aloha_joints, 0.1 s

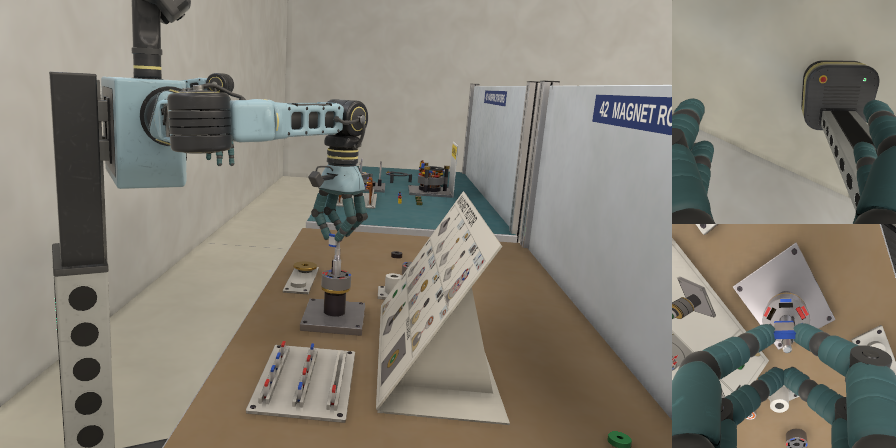R joints 74 101 -71 123 94 -91 -95, 343 -418 1034, 0 -1 -100, -47 88 0, 10, tips 18 -13 131, 19 14 131, -19 5 127, -19 -6 127. L joints 93 99 -79 136 -80 100 -52, 310 350 1076, 0 0 -100, 0 -100 0, 112, tips 19 66 131, 19 -66 131, -19 -66 131, -19 66 131. Torso joints 744. Base. Camera -156 -1408 1314, 43 87 -23, 90 -43 5
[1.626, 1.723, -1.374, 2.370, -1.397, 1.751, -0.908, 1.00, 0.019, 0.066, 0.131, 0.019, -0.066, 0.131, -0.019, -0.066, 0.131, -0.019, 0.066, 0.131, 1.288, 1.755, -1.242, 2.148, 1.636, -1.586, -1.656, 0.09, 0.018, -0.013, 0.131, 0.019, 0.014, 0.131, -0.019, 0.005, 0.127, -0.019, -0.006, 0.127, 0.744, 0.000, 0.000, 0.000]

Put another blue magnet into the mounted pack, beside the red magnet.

[1.626, 1.723, -1.375, 2.370, -1.397, 1.751, -0.909, 1.00, 0.019, 0.066, 0.131, 0.019, -0.066, 0.131, -0.019, -0.066, 0.131, -0.019, 0.066, 0.131, 1.211, 1.745, -1.323, 2.150, 1.562, -1.445, -1.663, 0.00, 0.018, 0.002, 0.124, 0.019, -0.010, 0.120, -0.019, -0.006, 0.121, -0.019, 0.006, 0.121, 0.744, 0.000, 0.000, 0.000]
